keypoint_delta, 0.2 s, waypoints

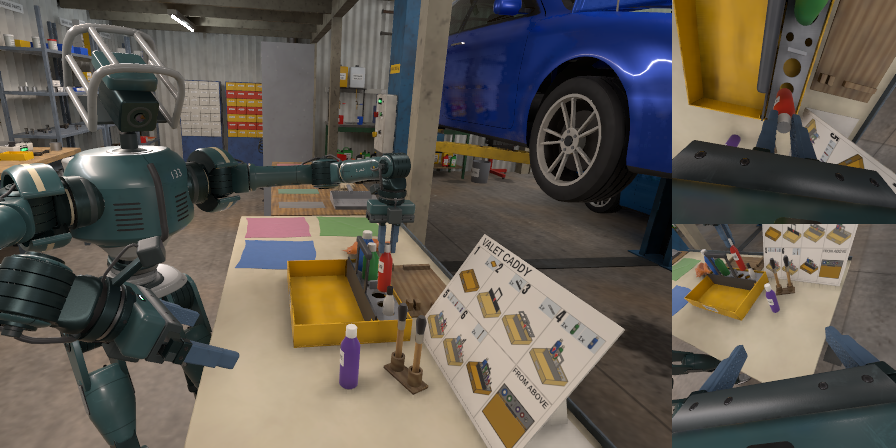R -160 317 465, 62 58 53, 65 0 -76, 110. L 144 374 959, -1 100 -1, 99 1 16, 18. Base. Camera 588, 1 31 95, 100 -4 0

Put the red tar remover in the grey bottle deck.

R500500500 L504528502494500499507500501 B500500500
